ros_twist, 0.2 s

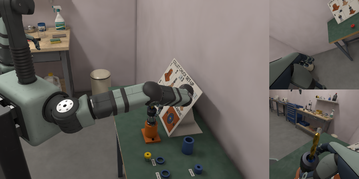R 513 -266 167, -51 25 -82, 43 90 0, 56, tips 13 5 104, 20 74 105, 6 74 105, -9 34 55. L 304 419 372, 0 0 -100, -100 0 0, 81, tips 13 10 103, 18 -89 104, 3 -89 105, -11 -90 102. Base. Camera -332 -832 895, 67 54 -51, 63 -77 1

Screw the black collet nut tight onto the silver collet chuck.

right_twist: {linear: {x: 0.005, y: 0.012, z: 0.000}, angular: {x: 0.00, y: 0.00, z: 0.00}}
right_gripper: {position: 0.056}
right_thumb: {thumb_x: 0.000, thumb_y: 0.000, thumb_z: 0.000}
right_index: {index_x: 0.000, index_y: 0.000, index_z: 0.000}
right_middle: {middle_x: 0.000, middle_y: 0.000, middle_z: 0.000}
right_ring: {ring_x: 0.000, ring_y: 0.000, ring_z: 0.000}
left_twist: {linear: {x: 0.000, y: 0.000, z: 0.000}, angular: {x: 0.00, y: 0.00, z: 0.00}}
left_gripper: {position: 0.081}
left_thumb: {thumb_x: 0.000, thumb_y: 0.000, thumb_z: 0.000}
left_index: {index_x: 0.000, index_y: 0.000, index_z: 0.000}
left_middle: {middle_x: 0.000, middle_y: 0.000, middle_z: 0.000}
left_ring: {ring_x: 0.000, ring_y: 0.000, ring_z: 0.000}
cmd_vel: {linear: {x: 0.000, y: 0.000}, angular: {z: 0.00}}
